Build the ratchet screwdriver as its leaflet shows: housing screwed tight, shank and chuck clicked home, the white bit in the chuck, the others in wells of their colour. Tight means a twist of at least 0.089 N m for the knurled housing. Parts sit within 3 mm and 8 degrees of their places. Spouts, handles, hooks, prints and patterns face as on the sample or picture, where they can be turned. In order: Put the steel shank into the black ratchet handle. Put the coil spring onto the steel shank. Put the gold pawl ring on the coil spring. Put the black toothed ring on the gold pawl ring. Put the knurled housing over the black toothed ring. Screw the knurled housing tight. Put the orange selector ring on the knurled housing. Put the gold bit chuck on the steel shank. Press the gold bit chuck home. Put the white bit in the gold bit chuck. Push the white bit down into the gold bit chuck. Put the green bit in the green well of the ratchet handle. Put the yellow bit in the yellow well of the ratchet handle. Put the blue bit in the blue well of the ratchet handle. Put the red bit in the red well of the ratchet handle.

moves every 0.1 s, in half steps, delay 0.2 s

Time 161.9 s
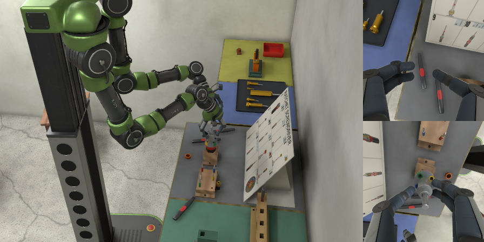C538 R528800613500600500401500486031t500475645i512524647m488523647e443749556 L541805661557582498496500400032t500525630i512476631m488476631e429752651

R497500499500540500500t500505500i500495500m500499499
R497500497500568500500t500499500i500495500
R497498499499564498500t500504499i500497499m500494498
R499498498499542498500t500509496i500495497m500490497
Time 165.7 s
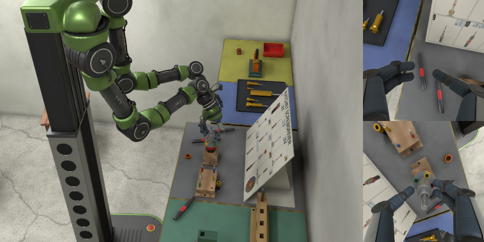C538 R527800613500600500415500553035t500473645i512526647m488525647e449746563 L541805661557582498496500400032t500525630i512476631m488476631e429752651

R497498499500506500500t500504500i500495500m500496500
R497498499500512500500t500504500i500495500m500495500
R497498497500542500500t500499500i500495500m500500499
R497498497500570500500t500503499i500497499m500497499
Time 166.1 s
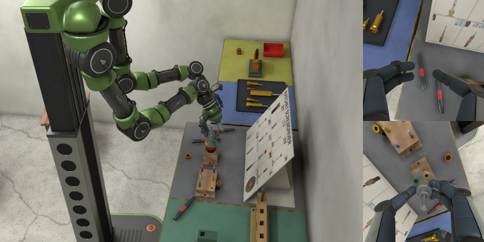C538 R527800613500600500416500555024t500478645i512520647m488519647e449746564 L541805661557582498496500400032t500525630i512476631m488476631e429752651

R499498496500568500500t500509497i500495498m500493498
Rt500514495i500493497m500489497
R499498498
Ri500492497m500488496
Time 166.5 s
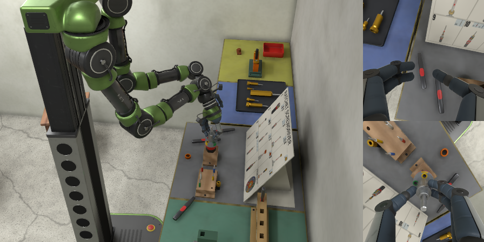C538 R527800613500600500434500575022t500479645i512517646m488519647e452744567 L541805661557582498496500400032t500525630i512476631m488476631e429752651

hold
hold
hold
hold
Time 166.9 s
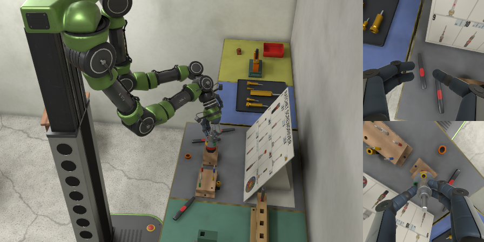C538 R527800613500600500441500580020t500480644i512516646m488519647e454743568 L541805661557582498496500400032t500525630i512476631m488476631e429752651

R497498499500530500500
R497498499500554500500
R497498499500554500500
R499498498499536498500
Ri500495499m500487496
hold
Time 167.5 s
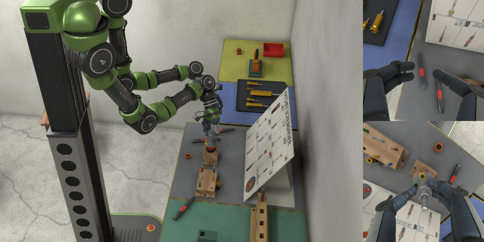C538 R527801612499600500457500590020t500480644i512515646m488520647e456742570 L541805661557582498496500400032t500525630i512476631m488476631e429752651

hold
R500498500500502500500
Rt500508497i500498499m500489496
Rt500503499i500499500m500496499
Rt500499500i500501500m500501500
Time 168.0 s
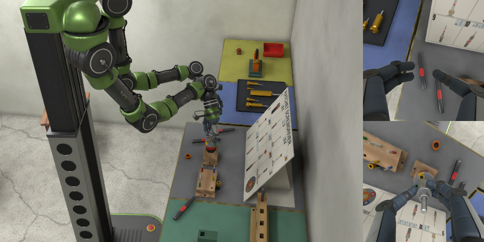C538 R527800612500600500463500593019t500480644i512514646m488520647e457741570 L541805661557582498496500400032t500525630i512476631m488476631e429752651

Rt500498500i500502500m500502500
Rt500497500i500504500m500503500
Rt500497500i500504500m500504500
Rt500494500i500511500m500505500
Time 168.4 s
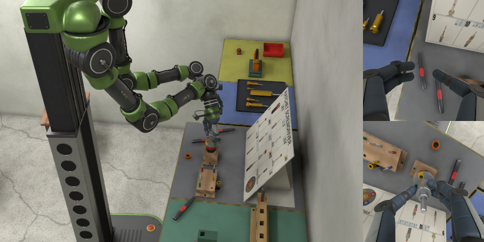C538 R527800613500600500464500593024t500478645i512516646m488521647e457741571 L541805661557582498496500400032t500525630i512476631m488476631e429752651

Rt500496501
hold
Ri500502501
Ri500501501
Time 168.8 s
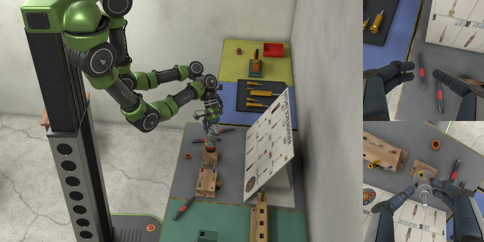C538 R527800613500600500464500593036t500473645i512525646m488526647e457741571 L541805661557582498496500400032t500525630i512476631m488476631e429752651

hold
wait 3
R497480497
R497462497
R497438497
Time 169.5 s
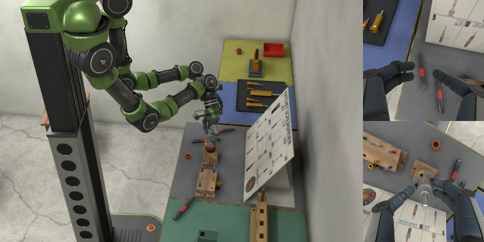C538 R527800613500600500464500593037t500472646i512527647m488527647e457741571 L541805661557582498496500400032t500525630i512476631m488476631e429752651

R497426499
R497426499
R497436499
R497458499
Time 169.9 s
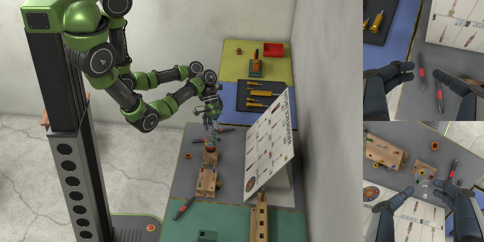C538 R527793612500600500464500593037t500472646i512527647m488527647e457741570 L541805661557582498496500400032t500525630i512476631m488476631e429752651

hold
hold
hold
hold
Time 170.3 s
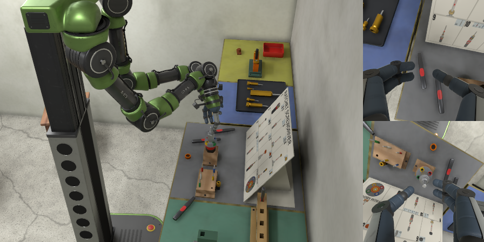C538 R527785613500600500464500593037t500472646i512527647m488527647e458741571 L541805661557582498496500400032t500525630i512476631m488476631e429752651

hold
Rt500493502i500507502m500507502
Rt500478504i500522504m500522504
Rt500463502i500532502m500533502
Rt500463498i500539497m500539497
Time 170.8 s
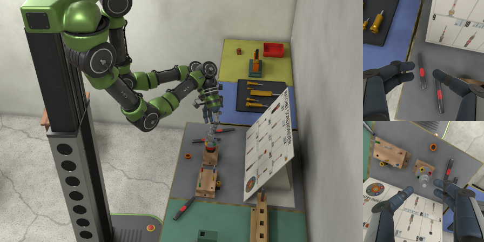C538 R527785613500600500464500593045t500469647i512531648m488530648e458741571 L541805661557582498496500400032t500525630i512476631m488476631e429752651

Rt500474496i500527496
Rt500486497i500516497
Rm500506498
Ri500502499
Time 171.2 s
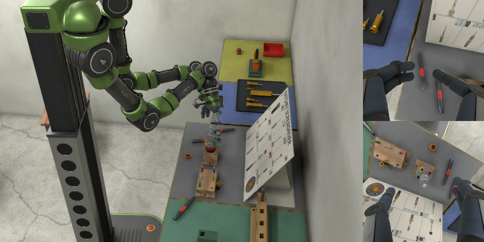C538 R527785613500600500464500593124t500429647i512570648m488570647e458741571 L541805661557582498496500400032t500525630i512476631m488476631e429752651

R495500497502502499500t500504500i500496500m500496500
R484506497511508494500t500512500i500488500m500487501
R469512495521518487500m500488500
R448522495535530478500t500510499i500490499m500489499
R432530497546542473500t500510499i500490499m500490499
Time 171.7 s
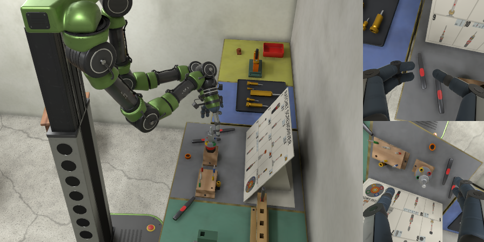C538 R526785613501600502466498594115t500433646i512565647m488565647e457741571 L541805661557582498496500400032t500525630i512476631m488476631e429752651

R423538495552554471500t500511500i500489500m500489500
R421542496553562475500t500511500i500488500m500487500
R428546498550570480500t500512499i500488498m500487496
R435546500548574487500t500511495i500488494m500488491
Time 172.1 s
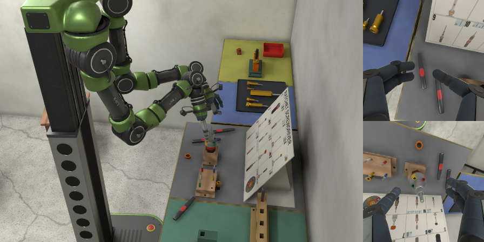C538 R517790613518596523486479597090t500446646i512553647m488552646e445748560 L541805661557582498496500400032t500525630i512476631m488476631e429752651

R446548501544580494500t500512490i500487488m500487485
R452548501542584501500t500513485i500488486m500489488
R458548501540586508500t500512488i500490490m500496493
R463548501538588513500t500504493i500497495m500497498
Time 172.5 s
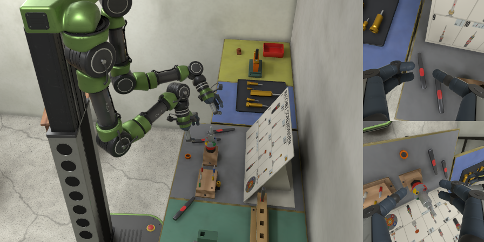C538 R507797614537586535521455587057t500461639i512536638m488534635e432751548 L541805661557582498496500400032t500525630i512476631m488476631e429752651

R465546503537588518500t500503498i500498499m500497500
R467546502538588520500t500502499i500499499m500499499
R468546504538588520500t500505499i500497499m500498499
R468548504538590519500t500501500i500499500
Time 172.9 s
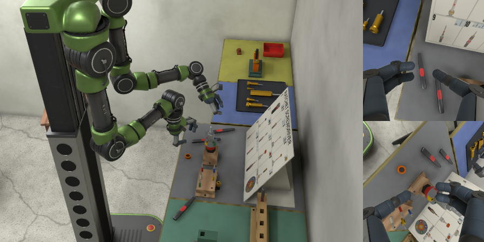C538 R502805614548581533559443557043t500469630i512529631m488529631e427752543 L541805661557582498496500400032t500525630i512476631m488476631e429752651

R468548504536590520500t500503499i500497499m500497499
R471546503534588521500t500499500i500500501m500499500
R476544503531588524500
R482544504526586528500t500499501m500501501
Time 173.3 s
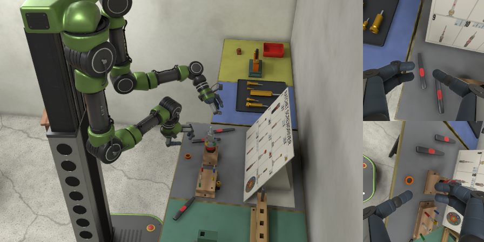C538 R498812615554581524582443510038t500472629i512527630m488527630e424752540 L541805661557582498496500400032t500525630i512476631m488476631e429752651

R491542505519586534500
R500540506514584538500
R509538508508582544500
R517536507504578547500
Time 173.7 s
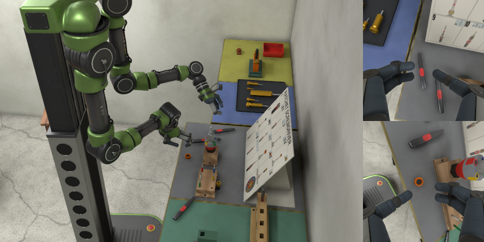C538 R495820615549587510583457464040t500471630i512528631m488528631e424752540 L541805661557582498496500400032t500525630i512476631m488476631e429752651

R523534505501574550500
R525530505499566551500
R522524503497554545500
R518516503496542535500
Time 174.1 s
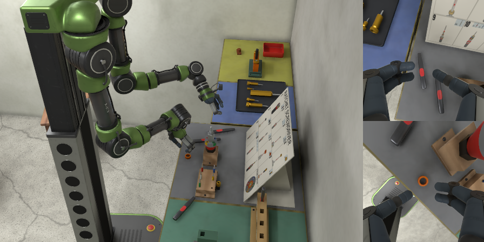C538 R498826616527596496568478430040t500471630i512528631m488528631e431751547 L541805661557582498496500400032t500525630i512476631m488476631e429752651

R511510501498526521500
hold
hold
hold
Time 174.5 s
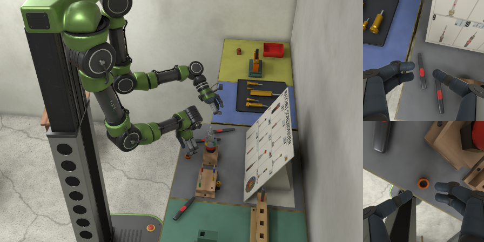C538 R500829617507599491554488417040t500471630i512528631m488528631e441750554 L541805661557582498496500400032t500525630i512476631m488476631e429752651

hold
hold
R499512498
R501526497
R501540497
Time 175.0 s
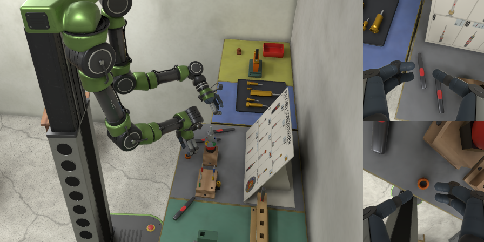C538 R500829617506599491553489416040t500471630i512528631m488528631e441749554 L541805661557582498496500400032t500525630i512476631m488476631e429752651

R499544498
R497538499
R497530499500500500500
hold
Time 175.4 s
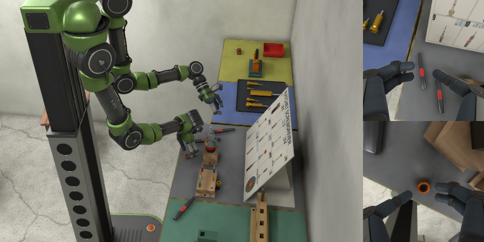C538 R500834616506599491553489416040t500471630i512528631m488528631e443749555 L541805661557582498496500400032t500525630i512476631m488476631e429752651

hold
Ri500500499
R499504496
Rt500499501
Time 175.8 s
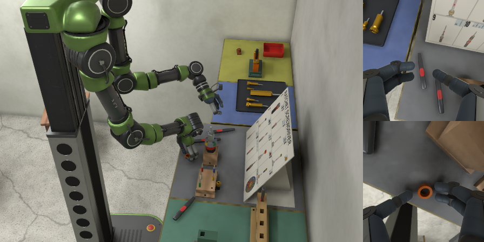C538 R500837617506599491553489416039t500472629i512528631m488528631e444748556 L541805661557582498496500400032t500525630i512476631m488476631e429752651

Rt500498501
Rt500503501i500496500m500496500
Rt500504501m500495500
Ri500495501m500495500
Rt500505500i500495500m500495500
Rt500505500i500495500m500495500
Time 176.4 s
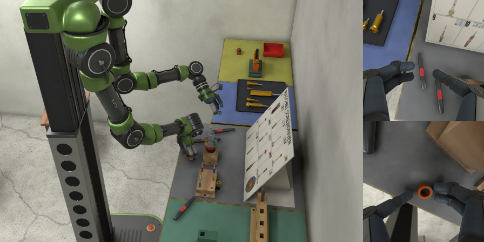C538 R500838617506599491553490416035t500473629i512525630m488525631e444748556 L541805661557582498496500400032t500525630i512476631m488476631e429752651

Rt500505500i500495500m500495500
Rt500504501i500495500m500495500
Rt500504501i500495500m500495500
Rt500501500i500499500m500499500
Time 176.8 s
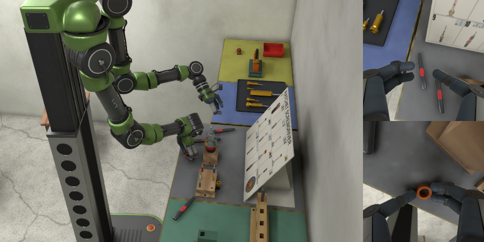C538 R500838617506599491553489416024t500479629i512520631m488519631e444748556 L541805661557582498496500400032t500525630i512476631m488476631e429752651

Rt500502498i500499498m500498498
Rt500503498
Rt500504498i500497498m500497498
Rt500504499i500497499m500497499
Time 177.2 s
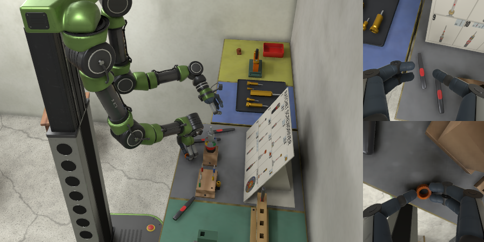C538 R500838617506599491553489416021t500480629i512518631m488518631e444748556 L541805661557582498496500400032t500525630i512476631m488476631e429752651

Ri500497500
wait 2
R497494499
R497488497
R497480499
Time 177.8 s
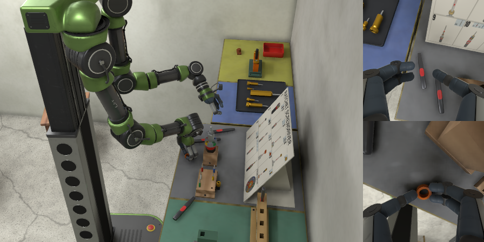C538 R500838617506599491553489416020t500480629i512518630m488518630e444748556 L541805661557582498496500400032t500525630i512476631m488476631e429752651

R497474499
Rt500502499
Rt500501500i500499499
R499494498
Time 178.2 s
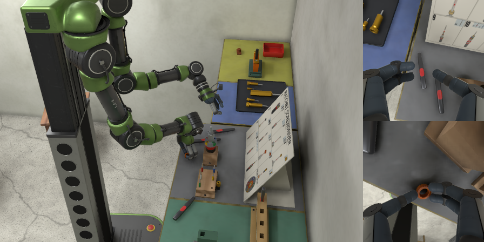C538 R500836616506599491553489416019t500481629i512517631m488518631e443749556 L541805661557582498496500400032t500525630i512476631m488476631e429752651

hold
Rm500498499
hold
R497496499
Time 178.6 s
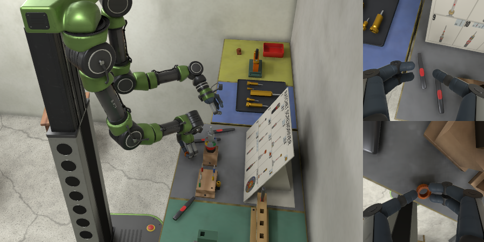C538 R500834616506599491553489416020t500481629i512517630m488518631e443749555 L541805661557582498496500400032t500525630i512476631m488476631e429752651

R497480499505504494500
R499460496509506489500
R498434492515510481500
R501412489518514477500
R507394487518516477500
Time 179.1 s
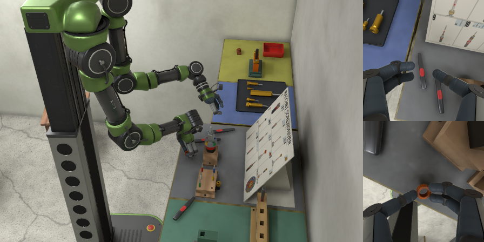C538 R501832616508599492552489415020t500481629i512517630m488518631e441749554 L541805661557582498496500400032t500525630i512476631m488476631e429752651

R517384488516518478500t500502499m500497499
R532382490508518485500t500503499
R548384491500518494500i500498500
R567388493491518505500
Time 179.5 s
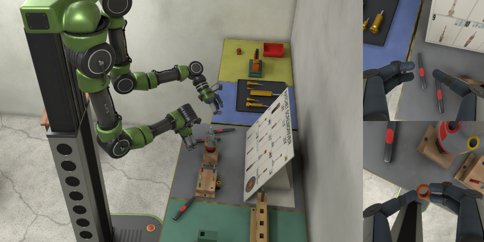C538 R502817615519598500544492411020t500481629i512517630m488518631e432751546 L541805661557582498496500400032t500525630i512476631m488476631e429752651

R580392495483518514500i500498499
R589396497477516520500
R591404494474516523500
R576424495475512521500
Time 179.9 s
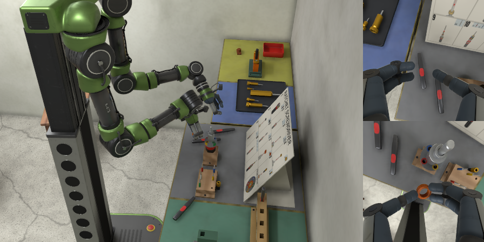C538 R511800614520598497535490407019t500481629i512517631m488518631e437751549 L541805661557582498496500400032t500525630i512476631m488476631e429752651

R560448496480510517500
R537480497
R518504496494504506500
R507512496
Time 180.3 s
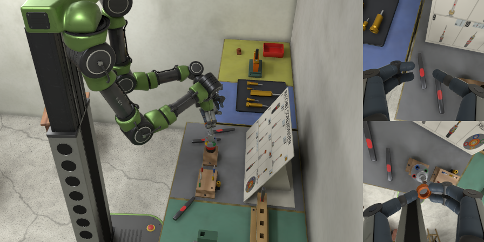C538 R524787613508598483530481406019t500481629i512517631m488518631e454745560 L541805661557582498496500400032t500525630i512476631m488476631e429752651

R501510497498500501500
R499504498
hold
hold
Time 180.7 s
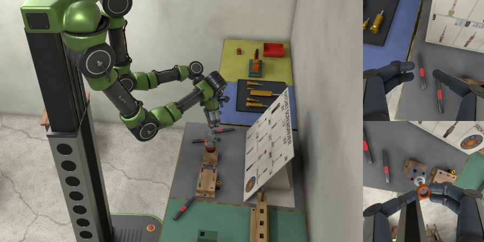C538 R526788613504598480529480407019t500481629i512517631m488518631e457744562 L541805661557582498496500400032t500525630i512476631m488476631e429752651

hold
R497506499
R497512499
R497522499
R497528499
